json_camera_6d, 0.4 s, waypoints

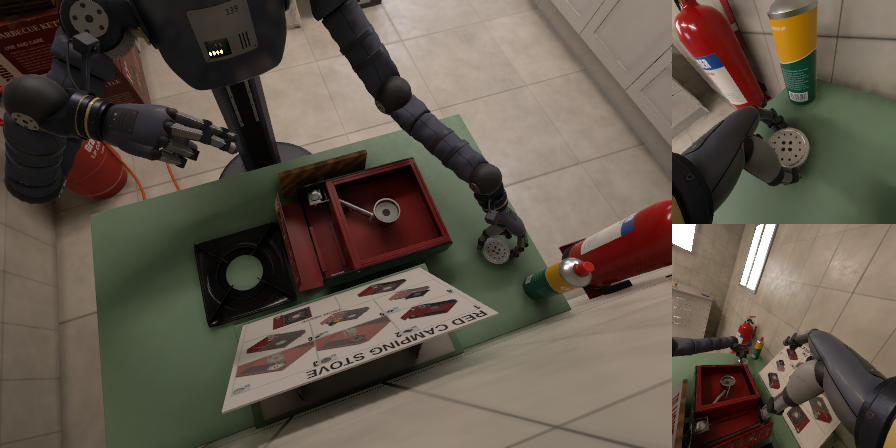R -202 -126 561, 62 22 75, 76 9 -65, 96, tips 15 -12 123, 24 105 124, 6 106 125, -10 40 66, -21 39 60. L 425 67 934, -9 71 70, -97 -22 10, 67, tips 15 -7 124, 24 -88 125, 7 -88 125, -10 -40 60, -21 -40 54. Base. Camera 902, 1 -38 -92
{"right": {"position": [-0.202, -0.126, 0.561], "rotation": [0.210, -0.971, 0.114, 0.758, 0.088, -0.646], "gripper": 0.096, "thumb": [0.015, -0.012, 0.123], "index": [0.024, 0.105, 0.124], "middle": [0.006, 0.106, 0.125], "ring": [-0.010, 0.040, 0.066], "little": [-0.021, 0.039, 0.060]}, "left": {"position": [0.425, 0.067, 0.934], "rotation": [-0.223, 0.670, -0.708, -0.970, -0.222, 0.095], "gripper": 0.067, "thumb": [0.015, -0.007, 0.124], "index": [0.024, -0.088, 0.125], "middle": [0.007, -0.088, 0.125], "ring": [-0.010, -0.040, 0.060], "little": [-0.021, -0.040, 0.054]}, "base": [0.000, 0.000, 0.000]}

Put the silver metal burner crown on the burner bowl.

{"right": {"position": [-0.202, -0.126, 0.561], "rotation": [0.210, -0.971, 0.113, 0.758, 0.089, -0.646], "gripper": 0.096, "thumb": [0.015, -0.012, 0.123], "index": [0.024, 0.105, 0.124], "middle": [0.006, 0.106, 0.125], "ring": [-0.010, 0.041, 0.066], "little": [-0.022, 0.039, 0.059]}, "left": {"position": [0.423, 0.063, 0.926], "rotation": [-0.227, 0.667, -0.710, -0.968, -0.234, 0.090], "gripper": 0.052, "thumb": [0.016, -0.024, 0.123], "index": [0.023, -0.077, 0.125], "middle": [0.006, -0.079, 0.124], "ring": [-0.010, -0.041, 0.057], "little": [-0.021, -0.041, 0.052]}, "base": [0.000, 0.000, 0.000]}
